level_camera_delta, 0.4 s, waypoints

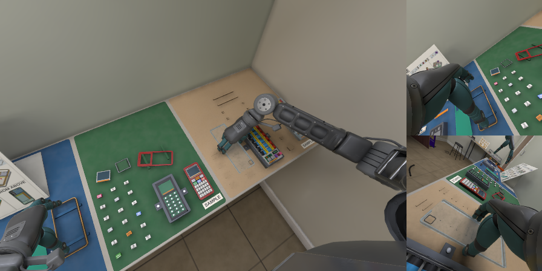R 162 662 328, -1 100 -1, -86 -2 -50, 75, tips 15 1 125, 24 90 126, 6 91 126, -10 40 66. L -319 519 24, -1 100 0, 51 0 -86, 96, tips 15 12 123, 21 -106 124, 4 -106 125, -13 -107 122. Base. Camera 1499, 6 87 49, 100 -7 0

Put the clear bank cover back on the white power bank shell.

R500500500500500500482t501516500i500494500m500493499r500500498 B500500500
